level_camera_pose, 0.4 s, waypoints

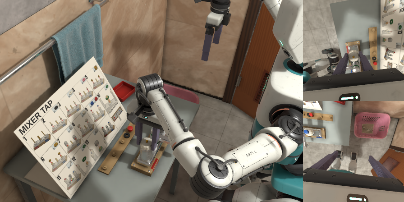R 267 673 1026, 0 100 0, 45 0 89, 128. L 20 820 657, 0 100 0, -91 0 41, 44. Camera 942, 3 69 73, 100 -4 0
R567668506500600500545500589128 L505705414500600500409500541044

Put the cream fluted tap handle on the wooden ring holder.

L505703414500600500409500541033
